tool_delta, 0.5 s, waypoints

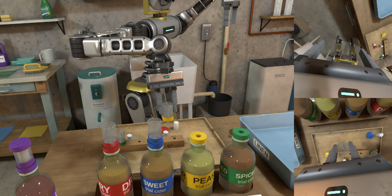R 51 319 663, 6 96 -29, -98 0 -22, 35. L 403 102 1157, 0 100 0, -57 0 -82, 110. Base. Camera 529, -2 38 92, 100 5 0

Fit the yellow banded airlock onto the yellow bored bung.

R680474467504500490485 L500500500 B500500500
